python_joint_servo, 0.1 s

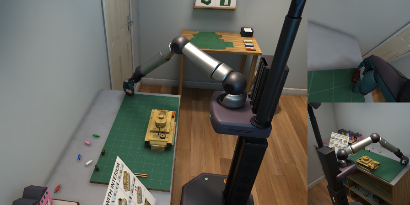R joints 32 72 8 60 -40 13 39, 685 -337 32, 0 0 -100, 82 -57 0, 36, tips 15 12 125, 15 82 125, 6 43 74, -10 40 66, -21 39 60. Torso joints 802. Base. Camera 291 1112 1010, 12 -81 -58, -99 -15 0
arm.servo_j([0.566, 1.261, 0.132, 1.049, -0.707, 0.233, 0.680])
arm.gripper.move(0.036)
arm.move_thumb(0.015, 0.012, 0.125)
arm.move_index(0.015, 0.082, 0.125)
arm.move_middle(0.006, 0.043, 0.074)
arm.move_ring(-0.010, 0.040, 0.066)
arm.move_little(-0.021, 0.039, 0.060)
torso.move(0.802)
base.move(0.000, 0.000, 0.000)

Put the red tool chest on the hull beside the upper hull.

arm.servo_j([0.565, 1.262, 0.131, 1.049, -0.707, 0.231, 0.682])
arm.gripper.move(0.030)
arm.move_thumb(0.015, 0.020, 0.125)
arm.move_index(0.015, 0.075, 0.125)
